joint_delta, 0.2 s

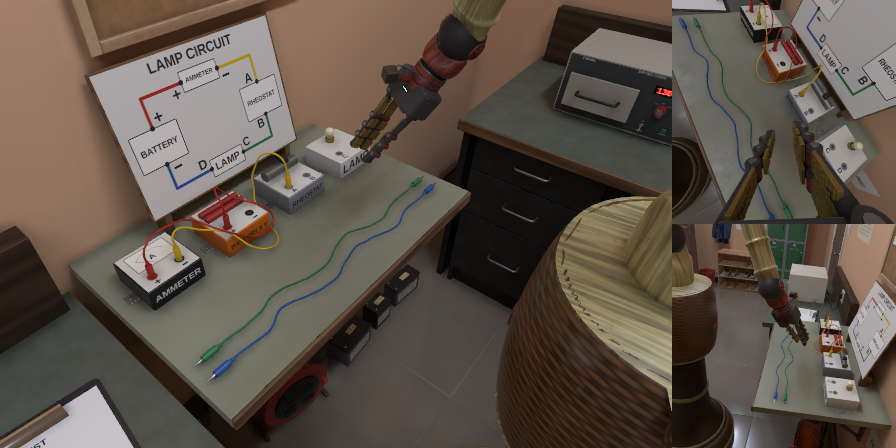R joints 27 18 45 91 76 30 17, 607 -138 176, 45 32 -83, 85 -44 29, 28. Torso joints 377. Base. Camera 112 548 710, 48 -57 -66, -76 -64 0

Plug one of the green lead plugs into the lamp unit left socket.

R514577369522225461670500
